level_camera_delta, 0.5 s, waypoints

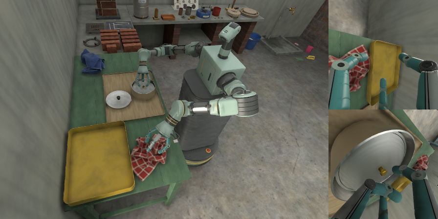R -81 957 1068, 6 77 -64, 11 -64 -76, 46, tips 0 28 103, 28 16 146, -28 16 146. L 14 782 422, -52 69 -51, -31 -70 -64, 80, tips 0 48 147, 42 -24 147, -42 -24 147. Base. Camera 1038, 7 76 65, 100 -9 0

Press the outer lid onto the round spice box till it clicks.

R450470466524476561501t500500500i500500500m500500500 L500500500500500500501t500500500i500500500m500500500 B500500500
